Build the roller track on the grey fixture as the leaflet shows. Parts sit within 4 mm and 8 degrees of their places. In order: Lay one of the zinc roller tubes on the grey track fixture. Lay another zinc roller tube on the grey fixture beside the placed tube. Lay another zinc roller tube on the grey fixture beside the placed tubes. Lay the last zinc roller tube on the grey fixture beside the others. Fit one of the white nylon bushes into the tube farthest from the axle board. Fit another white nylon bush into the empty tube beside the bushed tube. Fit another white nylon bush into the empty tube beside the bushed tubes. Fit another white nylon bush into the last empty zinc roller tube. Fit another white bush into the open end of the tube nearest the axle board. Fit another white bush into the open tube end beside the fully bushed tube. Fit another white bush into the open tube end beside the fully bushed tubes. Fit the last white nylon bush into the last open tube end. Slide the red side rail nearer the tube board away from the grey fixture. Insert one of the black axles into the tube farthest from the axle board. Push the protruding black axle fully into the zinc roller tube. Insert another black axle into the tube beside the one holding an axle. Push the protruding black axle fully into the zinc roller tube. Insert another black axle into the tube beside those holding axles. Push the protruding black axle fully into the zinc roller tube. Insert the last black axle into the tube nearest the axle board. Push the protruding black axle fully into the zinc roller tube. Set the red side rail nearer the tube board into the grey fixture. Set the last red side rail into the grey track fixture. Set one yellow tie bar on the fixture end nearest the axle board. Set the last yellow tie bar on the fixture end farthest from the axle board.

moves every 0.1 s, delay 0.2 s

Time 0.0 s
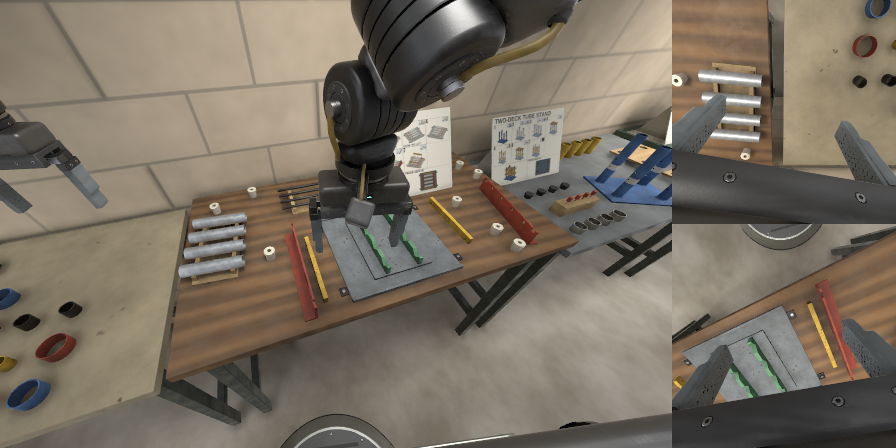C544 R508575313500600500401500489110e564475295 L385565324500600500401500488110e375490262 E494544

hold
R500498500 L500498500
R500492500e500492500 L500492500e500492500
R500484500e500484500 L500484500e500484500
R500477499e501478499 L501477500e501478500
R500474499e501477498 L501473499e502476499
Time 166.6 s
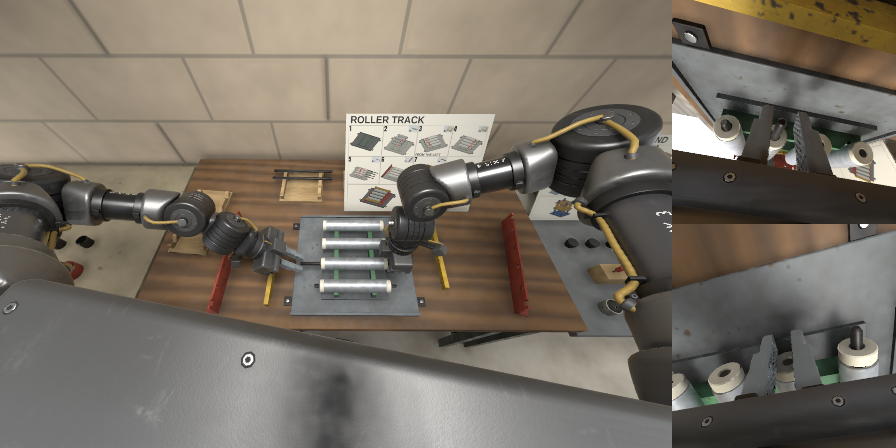C557 R537656315500600500500500400016e590557317 L473654315565576501499500600022e370577308 E510557

L520500505
L523500501
L521500499
L516500499
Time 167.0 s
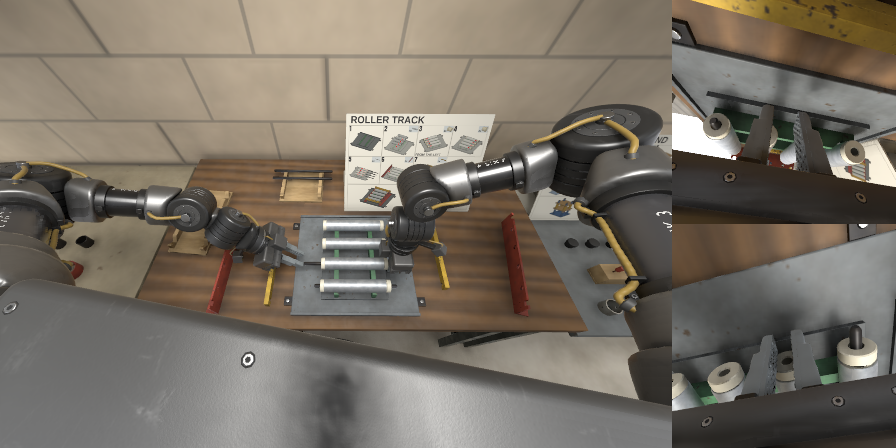C557 R537656315500600500500500400016e590557317 L477654318565576500499500600022e375579313 E510557

L509500500
L502499500
L493494500
L486489502500500500504e487486495
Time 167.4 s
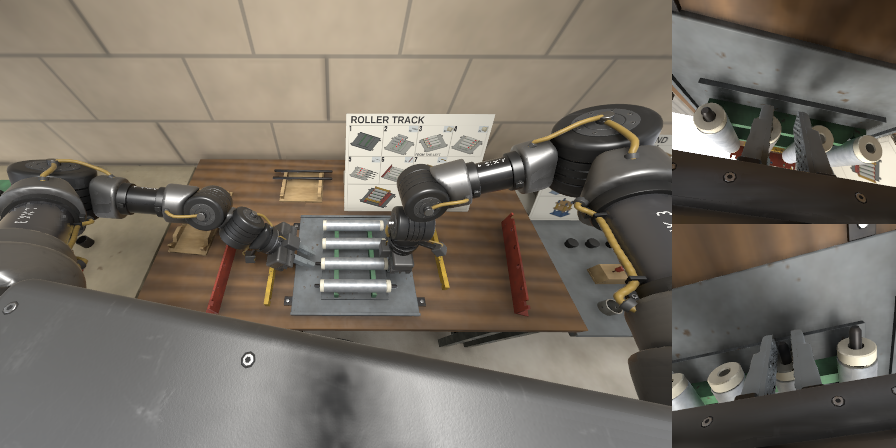C557 R537656315500600500500500400016e590557317 L483654318565576501499500600022e378580315 E510557

L484491517501500500500e488484496
L484495534502501499500e491487497
L483498546503501498500e493489498
L482499550504501498500e495489500
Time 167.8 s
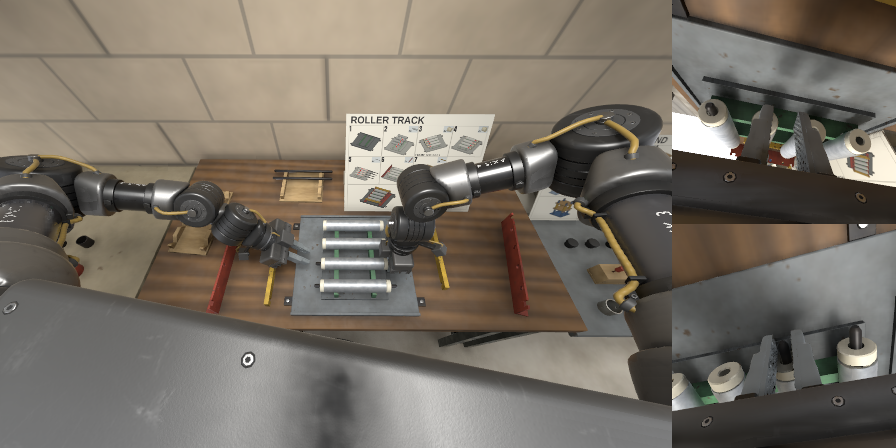C557 R537656315500600500500500400016e590558317 L478651323565576501499499600026e374575314 E510557

L481499551504500499500
L481498551504500499500
L481498550504500499500
L482498551504500498500
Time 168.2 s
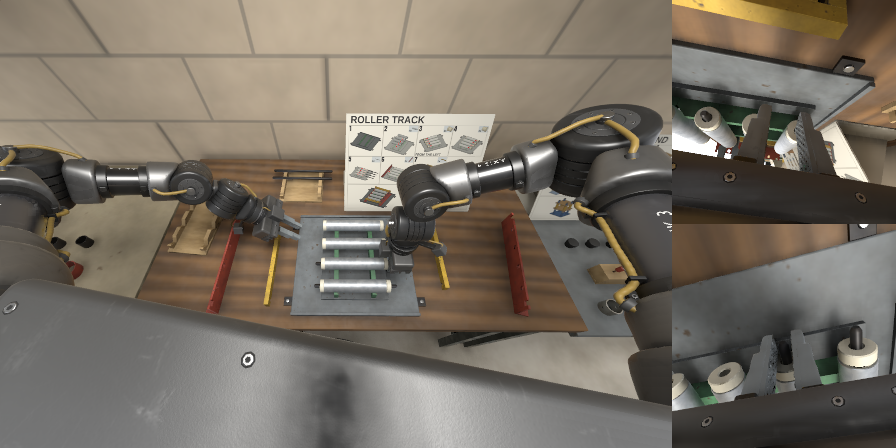C557 R537656315500600500500500400016e590557317 L469650343567574504500494600026e373571314 E510557

L482498552504500498500
L481499552504500499500
L481498551503500499500e515495513
L481498551504500499500e519495517
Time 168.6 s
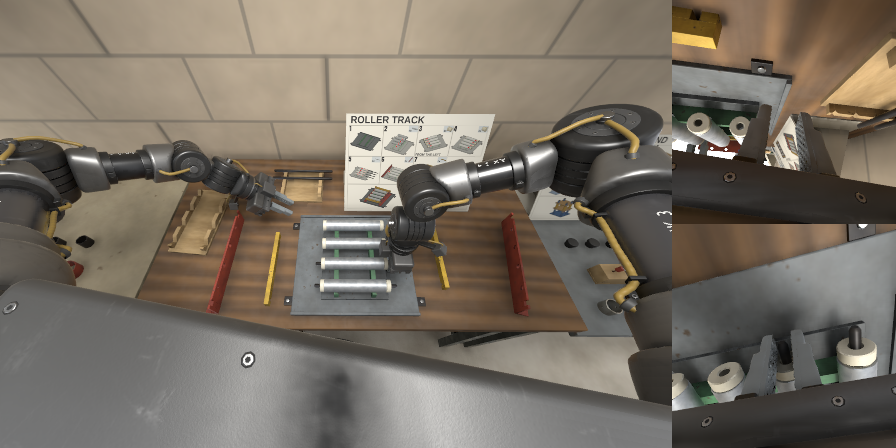C557 R537656315500600500500500400016e590557317 L461650364569572508501488599026e376570317 E510557

L482498551504500499500
L482499551504500499500
L482499549504500499500
L483500545504500499500
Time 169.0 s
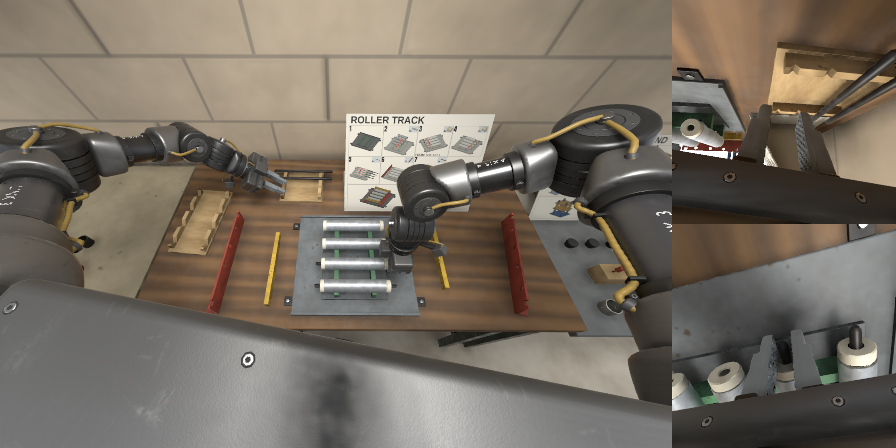C557 R537656315500600500500500400016e590557317 L453649385570570511501483599026e386569325 E510557

L489505531
L494511517
L498510505
hold
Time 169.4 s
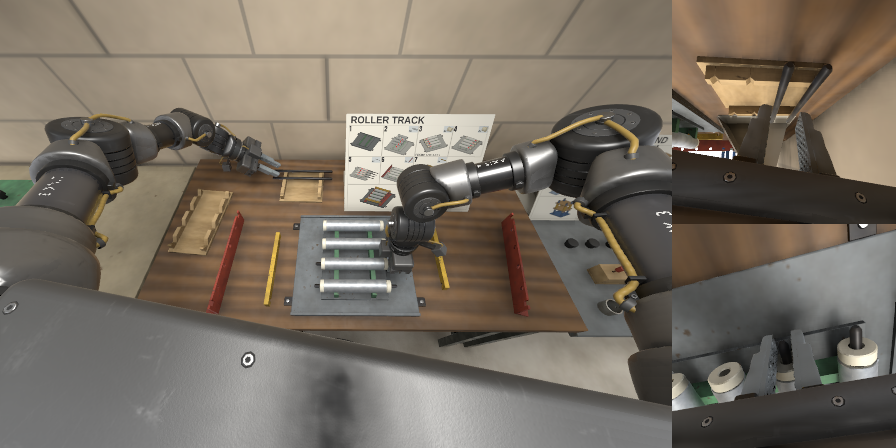C557 R537656315500600500500500400016e590557317 L447650401571569513501480598026e398572331 E510557

hold
hold
hold
L500509498
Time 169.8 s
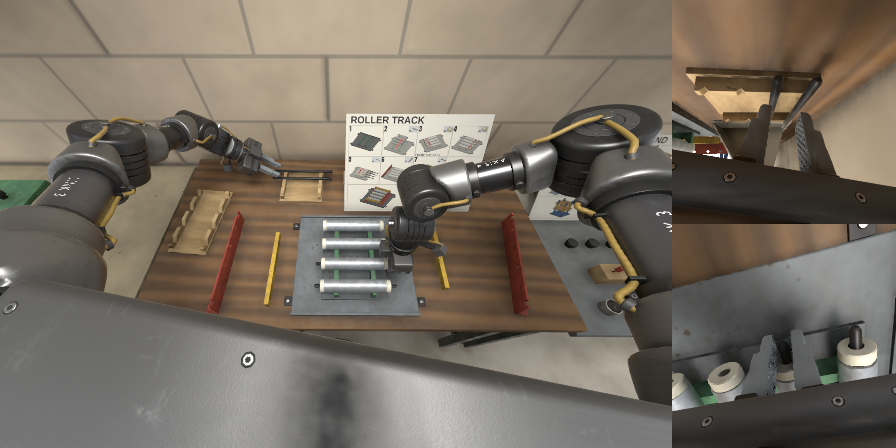C557 R537656315500600500500500400016e590557317 L447652402571569514501479598026e399573331 E510557

L500518495
L500522495
L500519498
L500512499
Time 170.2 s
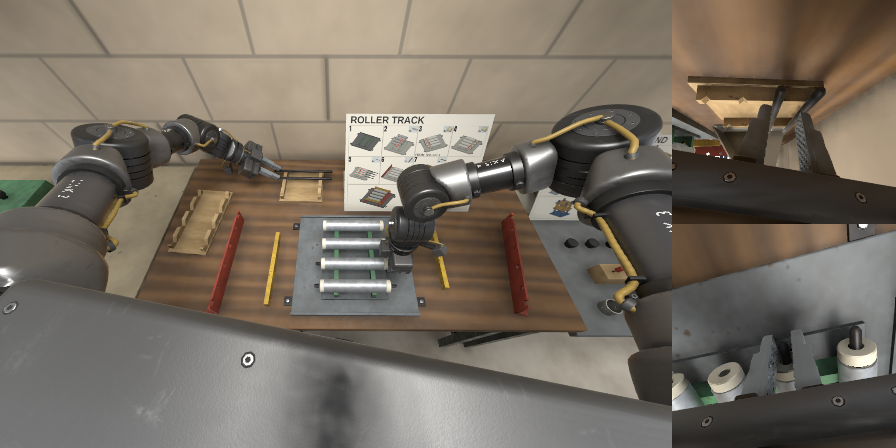C557 R537656315500600500500500400016e590557317 L446657400571569514501479598026e400577330 E510557

hold
L500500500
L500500500500500500474
hold
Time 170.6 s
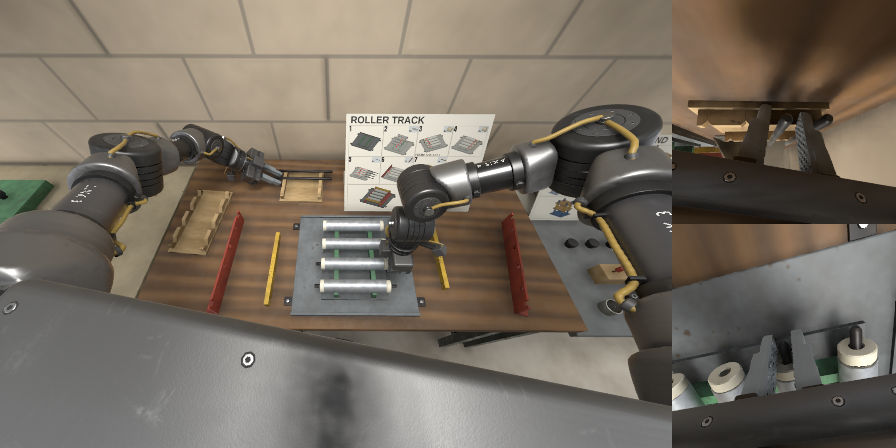C557 R537656315500600500500500400016e590557317 L446661400571569514501479598026e402579330 E510557

hold
hold
hold
hold
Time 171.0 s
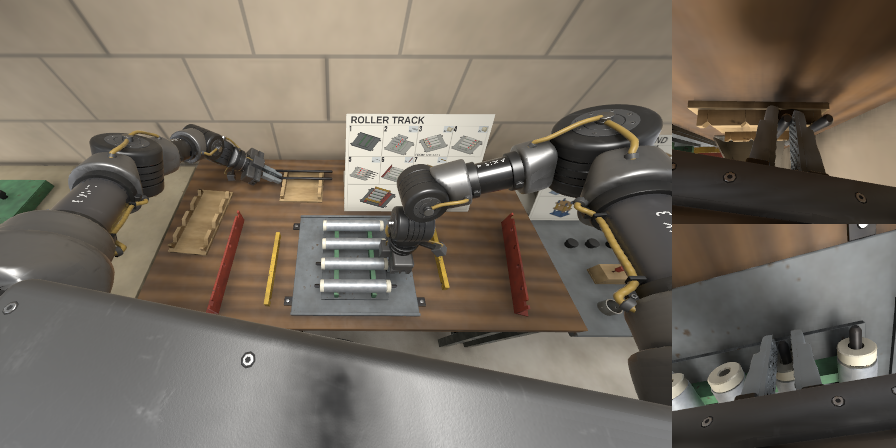C557 R537656315500600500500500400016e590557317 L447661400571569514501480598009e403579331 E510557

R500497500 L500498500
R501486500 L500489498
R503475502 L500478495
R504476514 L497471485499500499500
R504486527 L495469472498500499500
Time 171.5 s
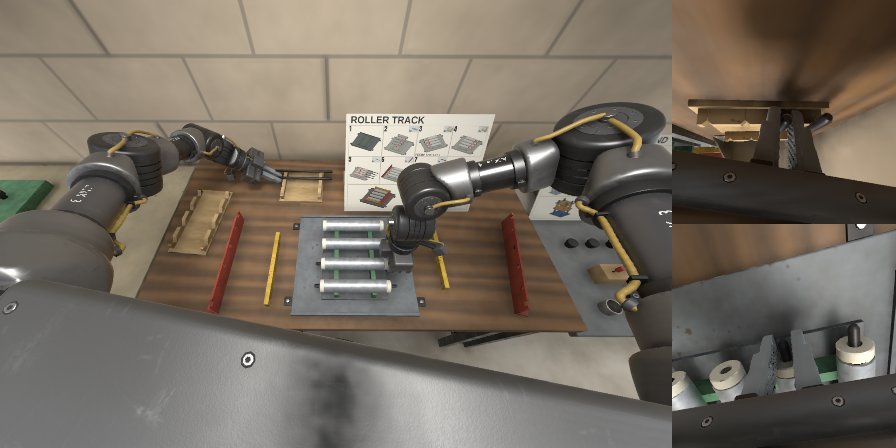C557 R537653315500600500500500400016e591553317 L446658400570570514501479598009e398576329 E510557

R504501535 L493471460497500499500
R503513535 L492474453496500499500e451480472
R500521523 L491481447495500499500e455484469
R498522509 L492487445495500499500e461488469
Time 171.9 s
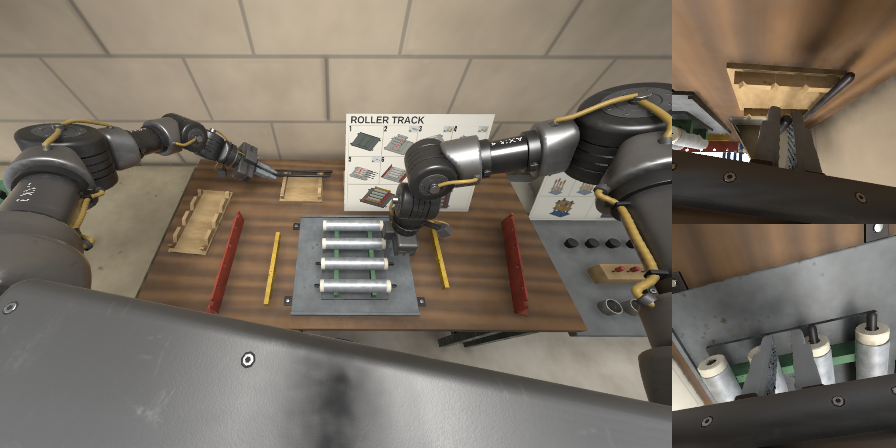C557 R539649326500600500500500400016e591552317 L445647388570570512500482598009e379567320 E510557

R498515500 L492493443495500499500
L491496443494500499500
L491501443494500499500
R500500500 L491506445495500499500
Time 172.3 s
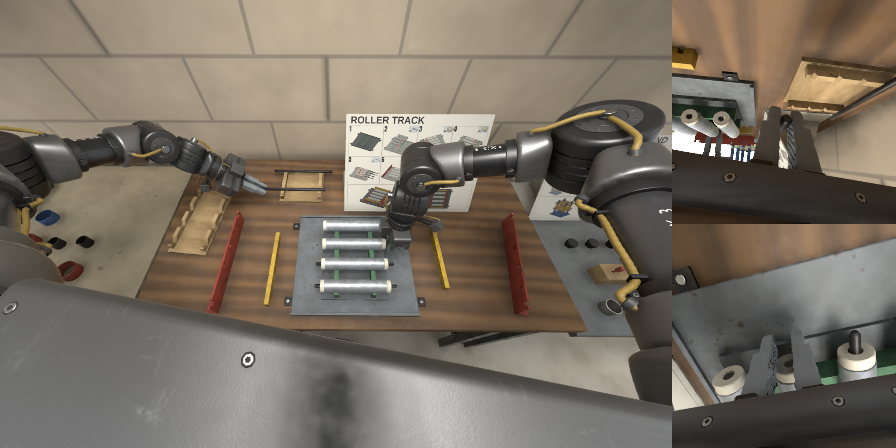C557 R538656330500600500500500400016e589556317 L441642365570571508499489599009e364563306 E510557

L491513445495500499500
L492517449495500499500
L494521455496501500500
L497522465497501500500
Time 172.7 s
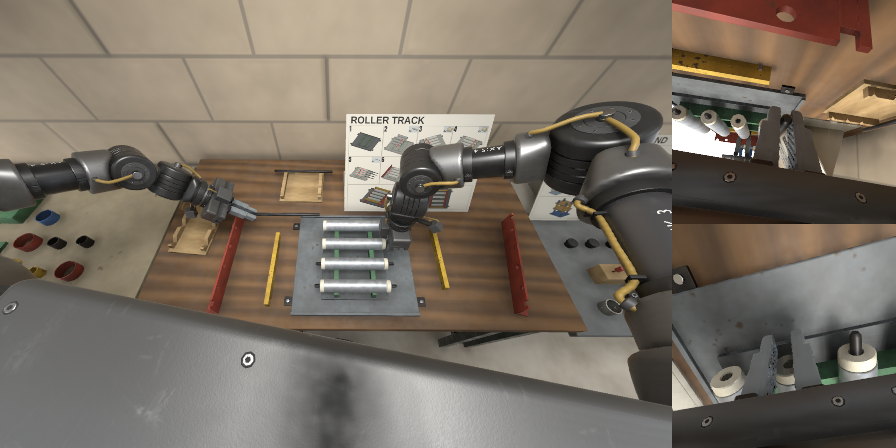C557 R538656330500600500500500400016e589556317 L438646342571571504499496600009e356564294 E510557

L503518478
L508511490
L507504497
hold
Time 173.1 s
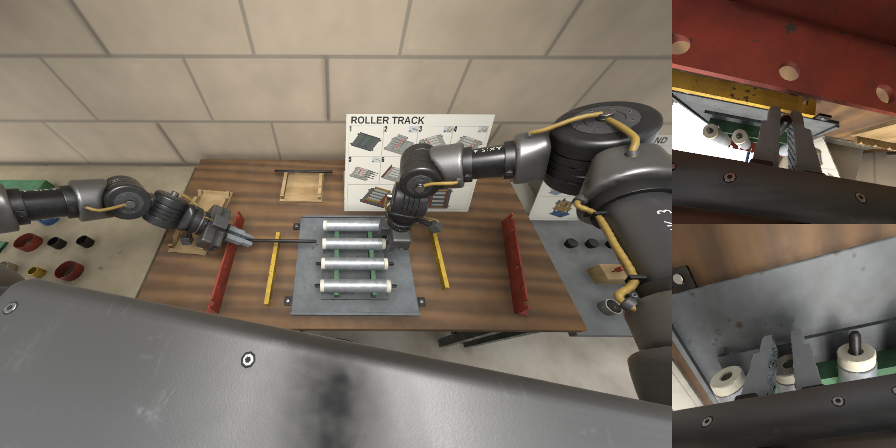C557 R538656330500600500500500400016e589556317 L438654330571571501500499600009e355567292 E510557

hold
hold
R499500500 L504499501500499499500e502498504
R498500500 L509499501
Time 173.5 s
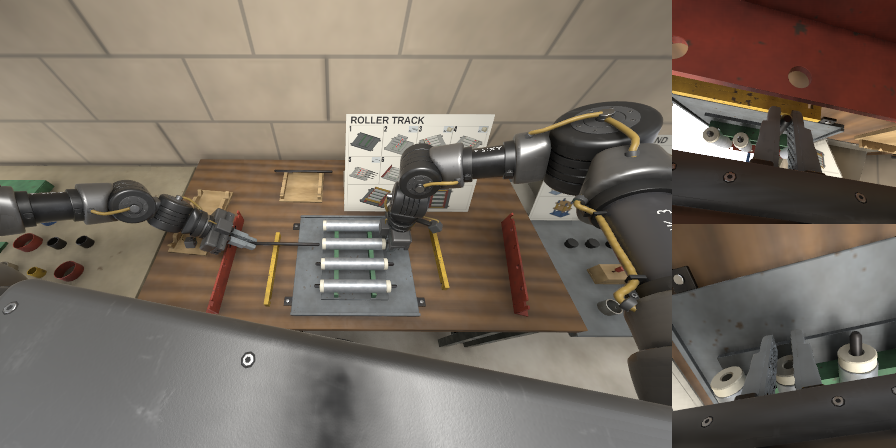C557 R538656330500600500500500400016e589556317 L439655329570571501500499600009e355567292 E510557

R497500500 L511499501
R497500500 L510499500500500499500
L506499500
hold
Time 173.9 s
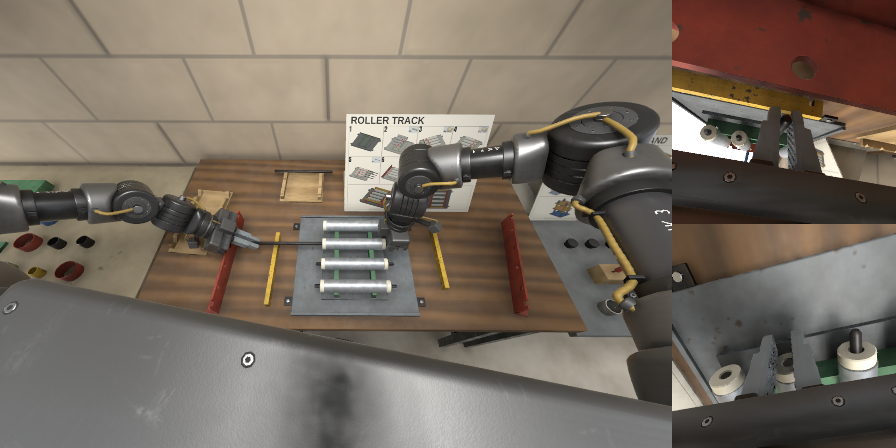C557 R537657330500600500500500400016e588557318 L442655330571571501499500600009e356567294 E510557

hold
hold
L516499499
L531499499
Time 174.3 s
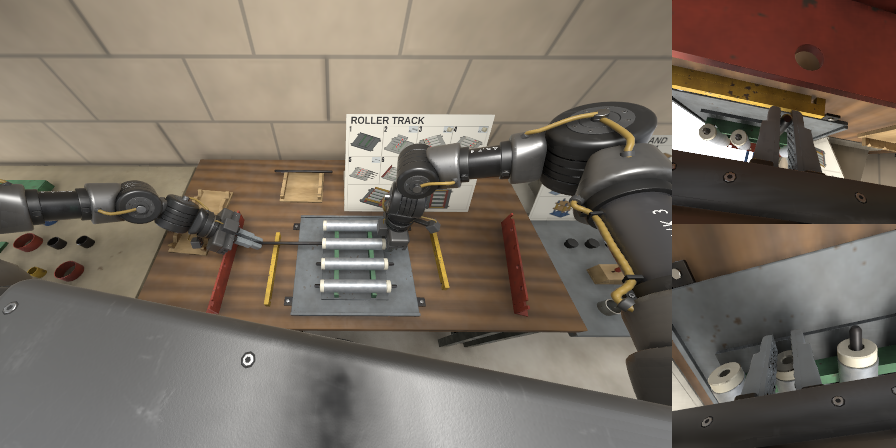C557 R537657330500600500500500400016e588557318 L443655330571570501499500600009e357567294 E510557

L542499500
L543500500
L544499499
L543499499
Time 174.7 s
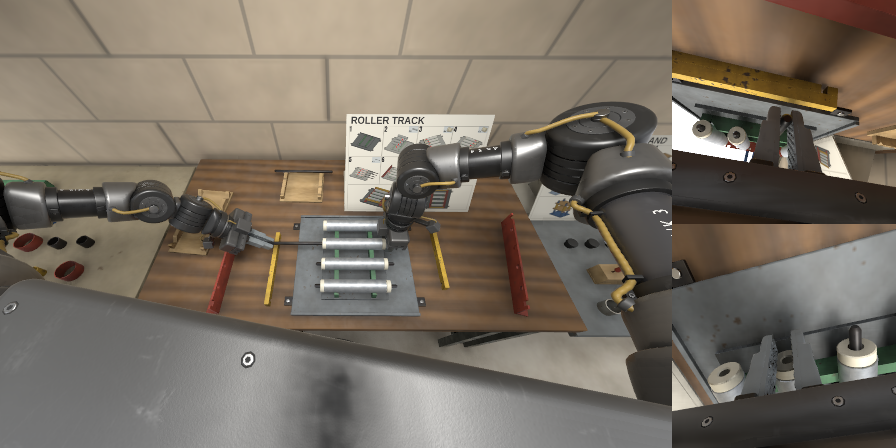C557 R537657330500600500500500400016e588557318 L456655330571571501499500600009e363572302 E510557

L538499499e525510523
L534499499
L524499500
L516499499
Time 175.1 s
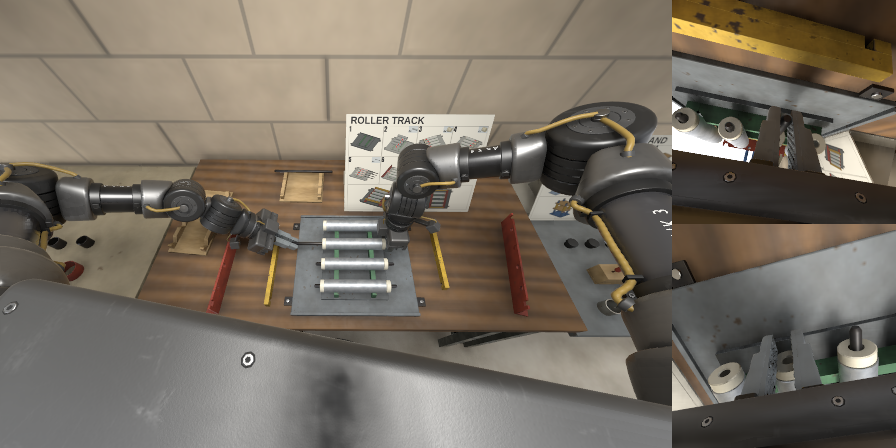C557 R537656330500600500500500400016e588557318 L473654330571570501499500600009e372577311 E510557

L511499499
L509499499
L506499500
hold
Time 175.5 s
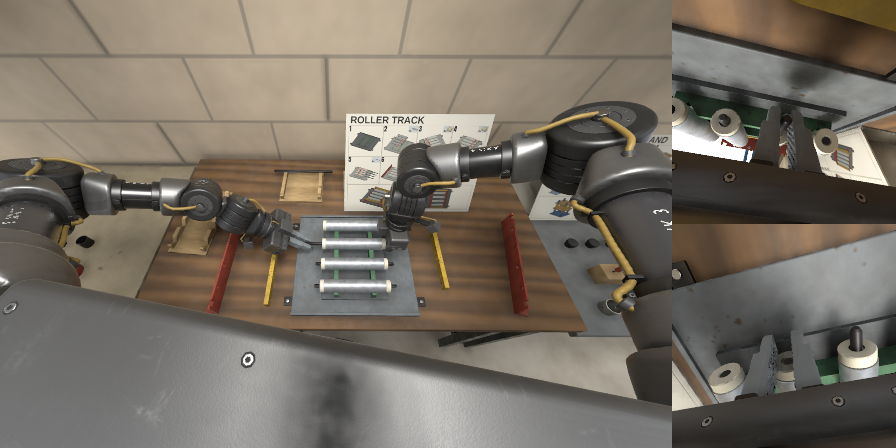C557 R537656331500600500500500400016e588557318 L480654330571570501499500600009e376578314 E510557

hold
hold
L500500500500500500513
hold
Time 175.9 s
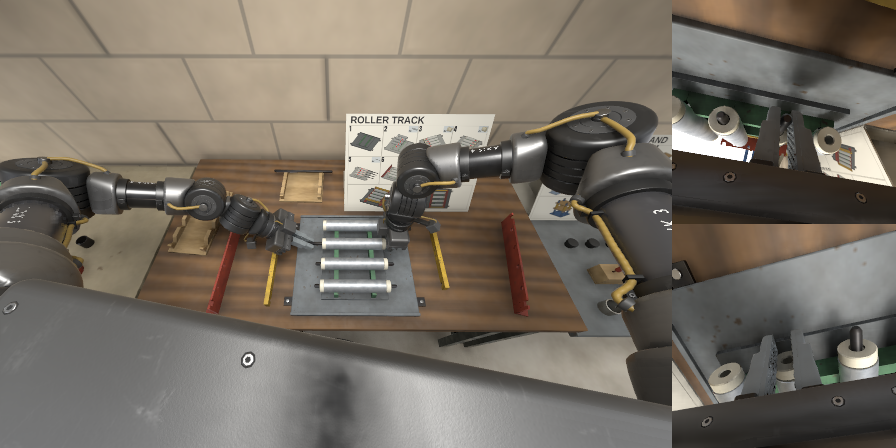C557 R537656330500600500500500400016e588557318 L481654330571570501499500600009e377579314 E510557

hold
hold
L498500499
L487500499
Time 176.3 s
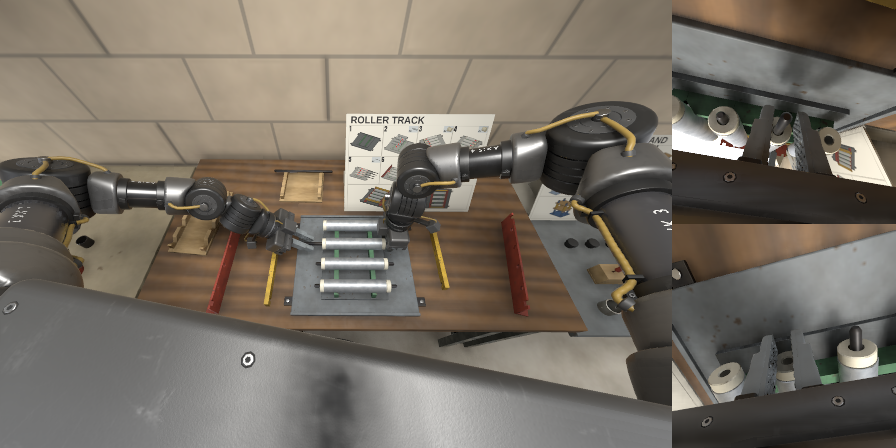C557 R537656330500600500500500400016e588557318 L481654330571571501499500600022e377579315 E510557

L476500499
L475500496
L483500492
L497500491
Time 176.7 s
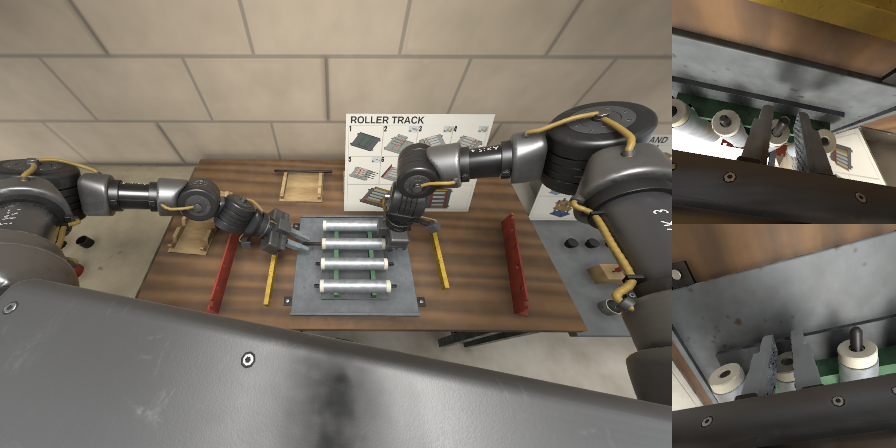C557 R537656330500600500500500400016e588557318 L475654330571570501499499600022e371577310 E510557

L510500493
L520500495
L523500498
L521499500
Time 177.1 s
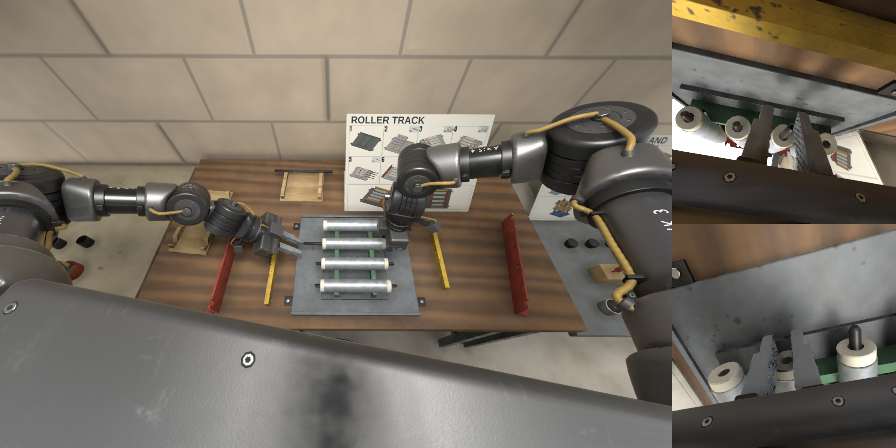C557 R537656331500600500500500400016e588557318 L475654326571570501499500600022e372578310 E510557

L516499500
L509499500
L502499500
L494494500e495492499
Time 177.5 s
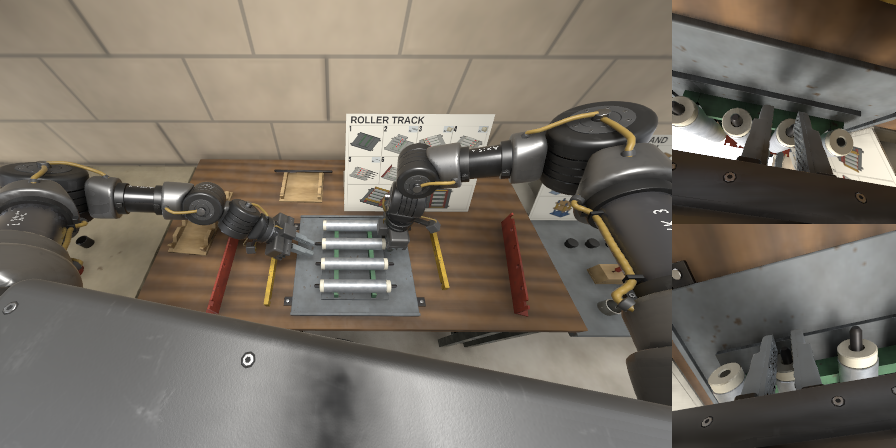C557 R537656330500600500500500400016e588557318 L482654326571570501499500600022e377580314 E510557

L487490503500500500504
L484491517502500500500
L483496534505500499500
L483498546506500499500
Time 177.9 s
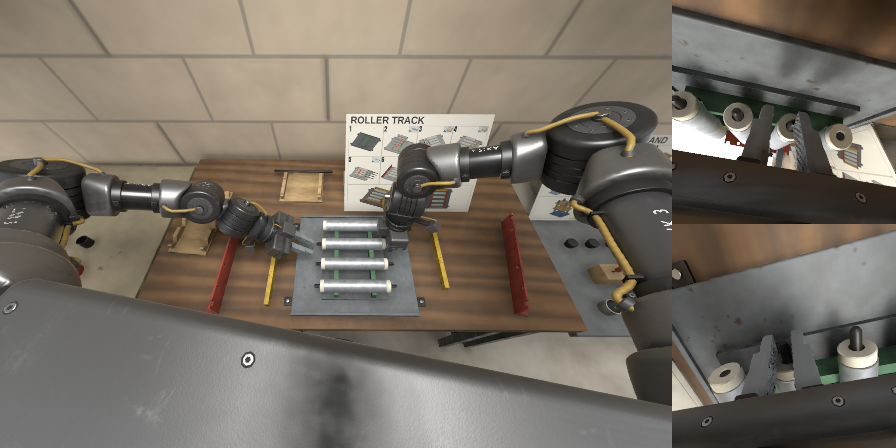C557 R537656331500600500500500400016e588557318 L479652327571571501499499600023e374577313 E510557

L482499550507501500500
R500500500 L482498552508501500500
L482498551508500500500e504491507
L481498552507500500500
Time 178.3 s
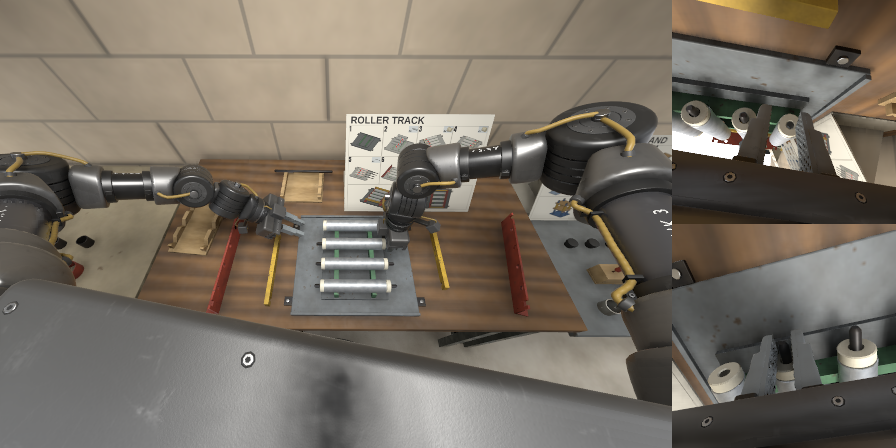C557 R537656330500600500500500400016e588557318 L472651346572570507500490600026e373574313 E510557

L481498552507500500500
L482498552507500500500
L482498552508500500500
L481498552508500501500
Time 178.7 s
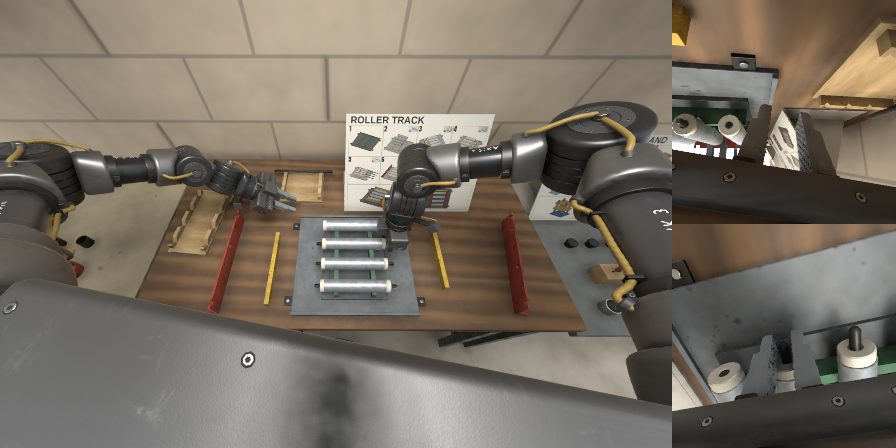C557 R537656330500600500500500400016e588557318 L463650368572568514500480598026e377572317 E510557

L481499551508500501500
L482498552507500500500
L482498551507500500500
L482498549507500501500
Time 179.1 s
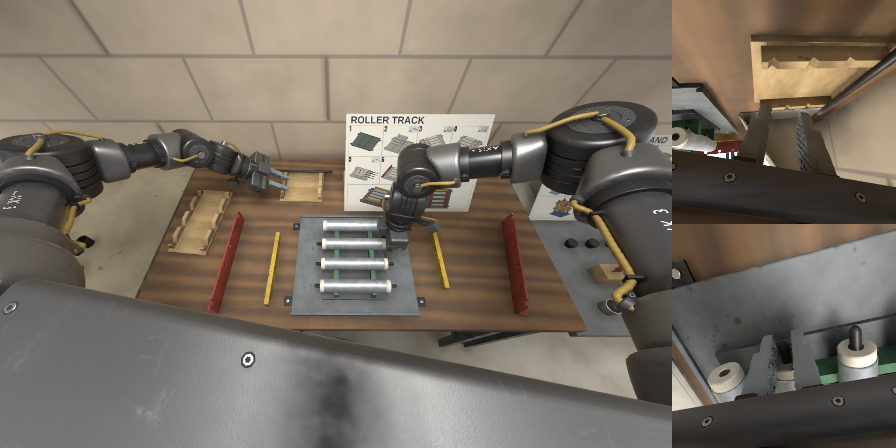C557 R537656330500600500500500400016e588557318 L455649390572567521501469595026e385572323 E510557

L484500545507499501500
L489506532505499500500
L494512516
L498510505501500501500
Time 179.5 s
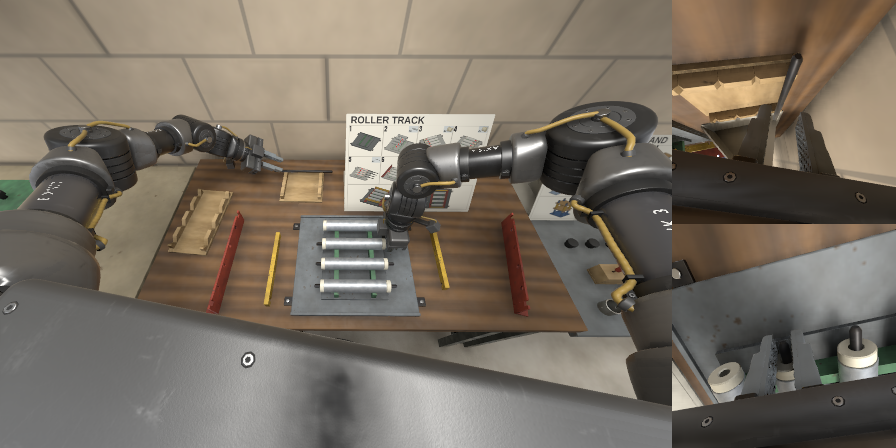C557 R537656330500600500500500400016e588557318 L448649409571565527501461592026e398575330 E510557

hold
L500500500
hold
hold
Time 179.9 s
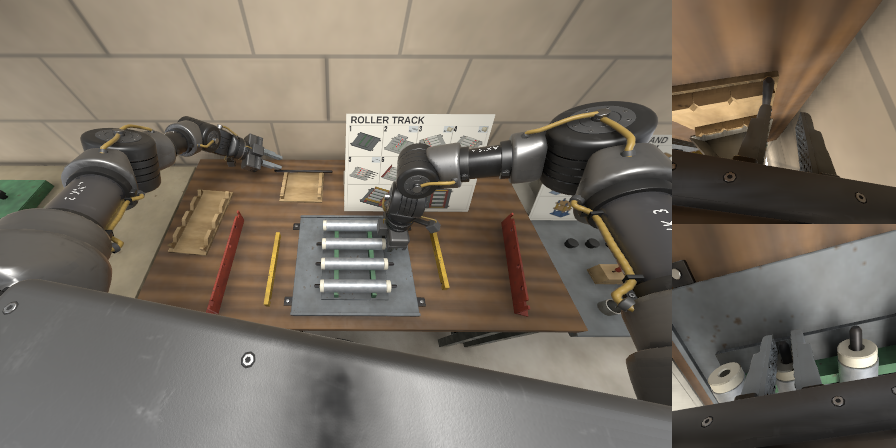C557 R537656330500600500500500400016e588557318 L447652411571565527502459591026e401577331 E510557

L500509497500499500500
L499518494
L499522494500499500500
L500520497
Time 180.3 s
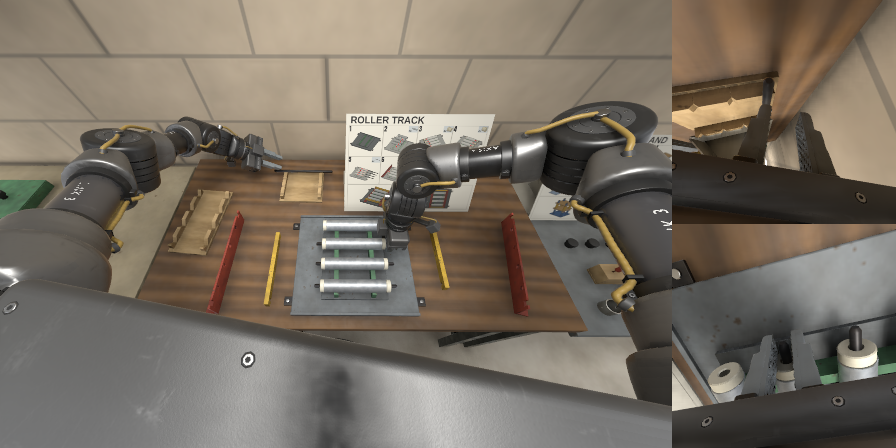C557 R537656330500600500500500400016e588557318 L447654411571565528501459591026e401579330 E510557

L501512500
hold
hold
hold
